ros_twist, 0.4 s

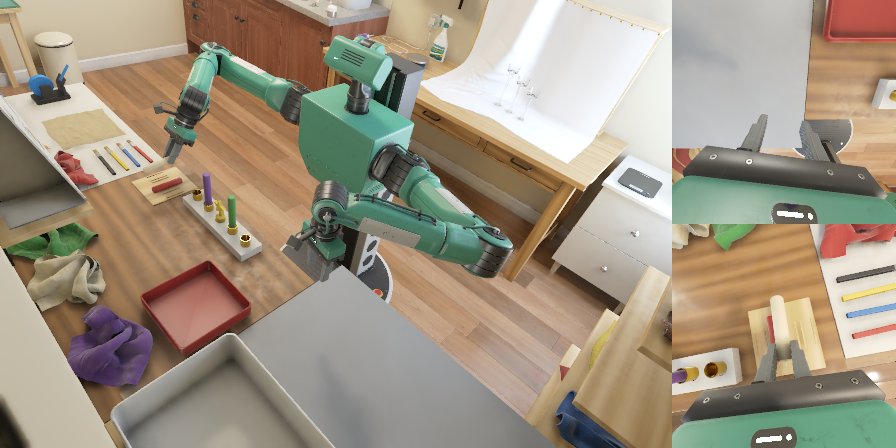R 523 -357 901, 51 0 -86, -3 -100 -2, 20. L 503 332 973, 1 0 -100, -17 -99 0, 48. Base. Camera 1012 760 1727, -58 -46 -67, -71 69 14

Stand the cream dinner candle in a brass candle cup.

right_twist: {linear: {x: 0.011, y: 0.039, z: 0.042}, angular: {x: 0.07, y: 0.62, z: -0.15}}
right_gripper: {position: 0.013}
left_twist: {linear: {x: 0.000, y: 0.000, z: 0.000}, angular: {x: 0.00, y: 0.00, z: 0.00}}
left_gripper: {position: 0.048}
cmd_vel: {linear: {x: 0.000, y: 0.000}, angular: {z: 0.000}}
